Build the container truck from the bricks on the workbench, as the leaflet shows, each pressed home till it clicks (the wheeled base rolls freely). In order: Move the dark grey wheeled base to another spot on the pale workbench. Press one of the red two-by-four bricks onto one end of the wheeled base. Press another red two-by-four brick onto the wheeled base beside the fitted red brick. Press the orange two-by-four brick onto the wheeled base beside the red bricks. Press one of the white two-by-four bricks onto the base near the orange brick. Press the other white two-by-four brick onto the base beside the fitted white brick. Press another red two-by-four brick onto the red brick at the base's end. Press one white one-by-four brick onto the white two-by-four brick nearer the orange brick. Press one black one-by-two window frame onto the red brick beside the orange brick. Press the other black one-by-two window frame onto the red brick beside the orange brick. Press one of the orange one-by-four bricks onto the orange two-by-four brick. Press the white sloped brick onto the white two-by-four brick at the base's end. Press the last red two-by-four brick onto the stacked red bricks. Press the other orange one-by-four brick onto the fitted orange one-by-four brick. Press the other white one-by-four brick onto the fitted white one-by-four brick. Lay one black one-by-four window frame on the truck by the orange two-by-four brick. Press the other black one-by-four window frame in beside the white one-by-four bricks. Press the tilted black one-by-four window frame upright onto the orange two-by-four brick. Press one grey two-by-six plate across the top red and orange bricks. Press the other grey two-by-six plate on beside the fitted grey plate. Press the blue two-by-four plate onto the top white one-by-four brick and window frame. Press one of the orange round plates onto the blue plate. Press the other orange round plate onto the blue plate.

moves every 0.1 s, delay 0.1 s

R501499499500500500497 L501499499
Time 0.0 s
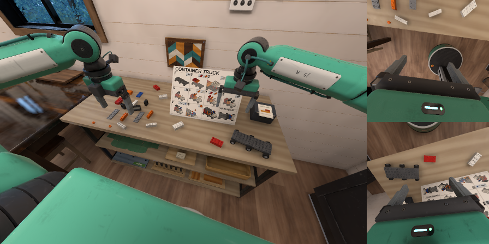C547 R552585349499600500405499531110e624541291 L438577338501600500595499468110e356539300 E518547

R506501498500505500500
R515504497500512500494
R521511497500521500500
R523518496501529500494
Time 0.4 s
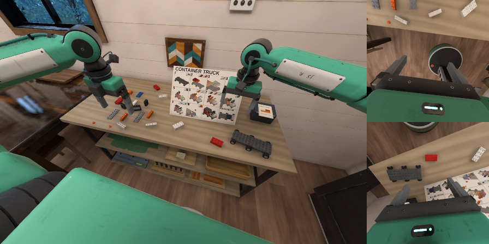C547 R556587349499600499409500542101e626542290 L438577339501600500595499469110e356539300 E518547

R522522496501532500500
R520522497500533500494
R519522497500533500500
R518521497500533500495
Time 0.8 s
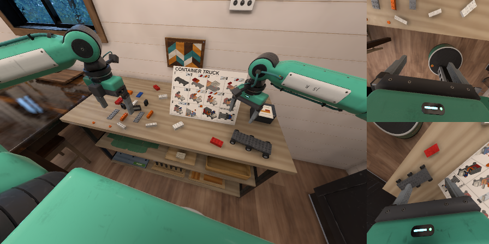C547 R565597348499600500440500580089e632546285 L438577339501600500595499469110e356539300 E518547

R518521497501533500500e509505491
R518521497501533500500e509507491
R518521497500533500500e508508492
R518522497500534500500e507510493
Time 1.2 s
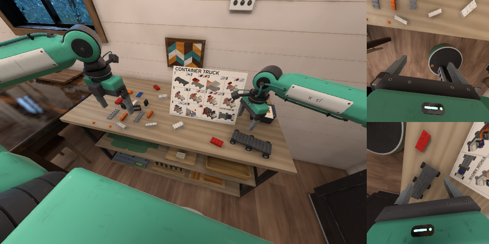C547 R573606347500600500486500599084e636550280 L438577339501600500595499469110e356539300 E518547

R518524497500534499500
R518525497501533499500
R516525497501529500500 L500499498
R513524497500522500500
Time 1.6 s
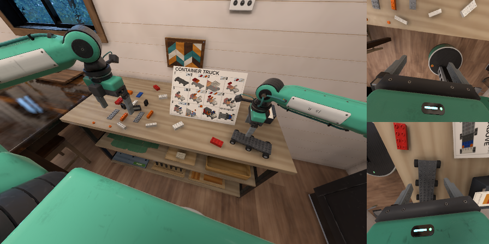C547 R580617347500600500536500593084e639554277 L438578339501600500595499469110e356539300 E518547

R508517497500513500500
R504506498
R501500499
hold
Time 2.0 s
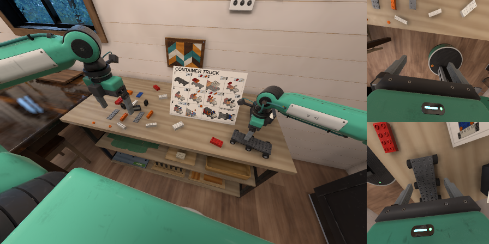C547 R583623346500600500550500586084e641558275 L438578338501600500595499469110e355540300 E518547

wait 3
R500498498
hold
hold
R500501499
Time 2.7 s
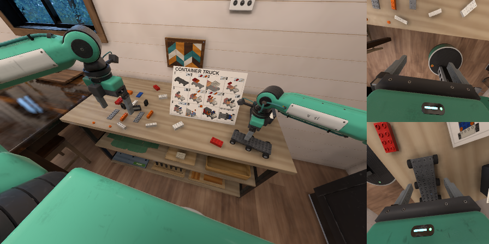C547 R583623346500600500550500587084e641558275 L438578338501600500595499469110e355540300 E518547

R498508496500501500500
R496516493
R497521495
R499522498
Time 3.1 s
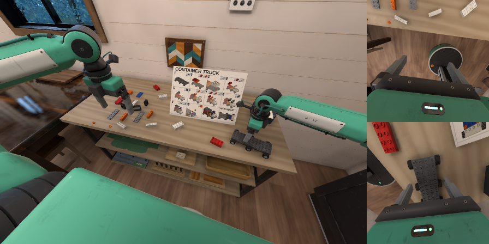C547 R582627345500600500551500586084e641560275 L438578338501600500595499469110e355540300 E518547

R500522498
R500517499
R501509499
hold
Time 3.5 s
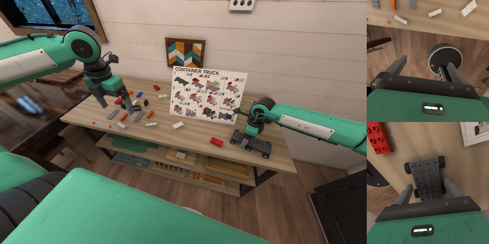C547 R581636345500600500551500586084e640564275 L438578338501600500595499469110e355540300 E518547

hold
R500499499501500500466
hold
hold
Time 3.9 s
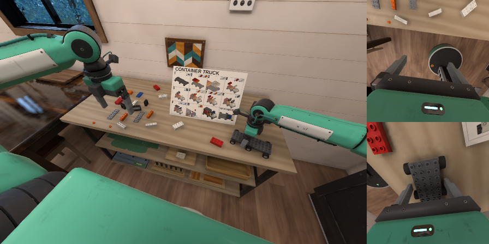C547 R582637345500600500551500586077e641565275 L438578338501600500595499469110e355540300 E518547

hold
hold
hold
R503489501500505500500
R505481502500512500500e500489501
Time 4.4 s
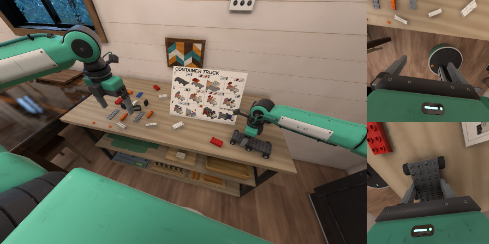C547 R582636344500600500551500586063e641565275 L438578338501600500595499469110e355540300 E518547

R508480504500520501500
R511484506500527500500
R513487507500530500500
R513489507501530500500
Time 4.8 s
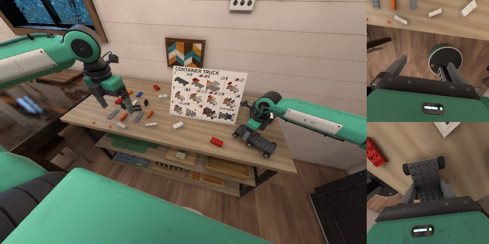C547 R585629347500600500577500564063e641561274 L438577338501600500595499469110e355539300 E518547

R513490507501530500500
R513491506500530500500
R513492506500530500500
R512492507501530499500e499494502
